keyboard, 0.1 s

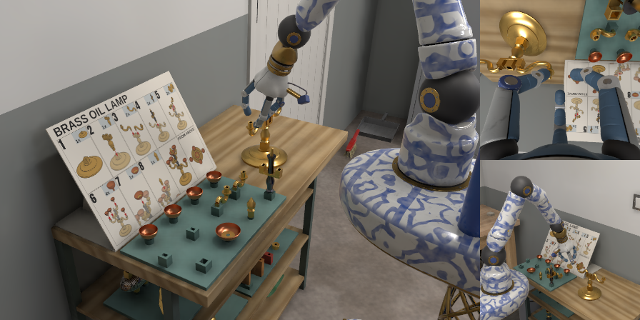R 51 523 1146, -29 93 22, -84 -14 -52, 37, tips 0 -26 147, 23 13 147, -23 13 146. Base. Camera 712, 1 49 87, 100 -1 0

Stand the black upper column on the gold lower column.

> d2 s6 k1 e4 j1
